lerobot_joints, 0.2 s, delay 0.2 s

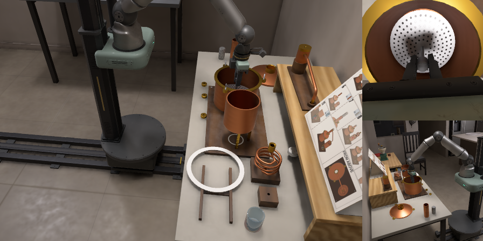R joints 19 45 -2 91 2 45 -32, 577 -201 833, 0 0 -100, 18 -98 0, 21. Torso joints 491. Base. Camera 431 -1342 1596, -7 74 -67, 99 10 1
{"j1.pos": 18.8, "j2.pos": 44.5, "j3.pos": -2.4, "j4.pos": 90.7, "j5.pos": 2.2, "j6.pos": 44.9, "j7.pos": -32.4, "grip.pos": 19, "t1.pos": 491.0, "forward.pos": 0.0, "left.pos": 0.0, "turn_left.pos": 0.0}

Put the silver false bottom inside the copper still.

{"j1.pos": 18.9, "j2.pos": 46.6, "j3.pos": -2.4, "j4.pos": 90.7, "j5.pos": 2.4, "j6.pos": 42.8, "j7.pos": -32.1, "grip.pos": 0, "t1.pos": 491.1, "forward.pos": 0.0, "left.pos": 0.0, "turn_left.pos": 0.0}
